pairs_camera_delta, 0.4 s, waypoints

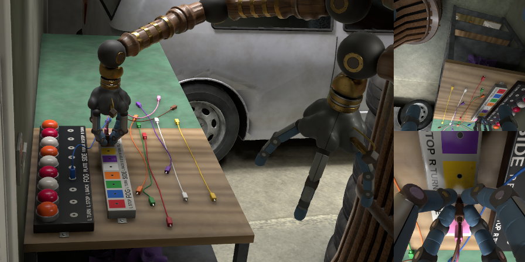R -277 23 1882, -11 88 47, -83 -34 44, 17, tips 0 -18 179, 17 0 179, 1 18 179, -18 -1 179. L 231 95 1200, -18 80 57, -36 49 -79, 195, tips 0 110 179, 110 0 179, 0 -110 179, -110 0 179. Base. Camera 885, 10 -90 -42

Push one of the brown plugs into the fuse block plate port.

R: position x=+0 y=+4 z=+2 rotation rx=-0.1 ry=+0.0 rz=-0.1 grip=-15 thumb thumb_x=+0 thumb_y=-1 thumb_z=+0 index index_x=+0 index_y=+0 index_z=+0 middle middle_x=-16 middle_y=-20 middle_z=-12 ring ring_x=+21 ring_y=+16 ring_z=-13 | L: position x=+0 y=+0 z=+0 | base forward=+0 left=+0 turn_left=+0.0
